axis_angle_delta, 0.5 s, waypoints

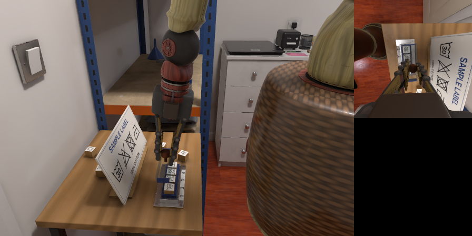R 393 92 108, 13 6 -99, 91 40 14, 21. Camera 116 547 483, 42 -79 -45, -88 -47 -1

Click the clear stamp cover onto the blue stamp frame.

position: -1.2 -0.6 -2.4; rotation: -0.93 0.29 -0.24 0.2; gripper: 1.0
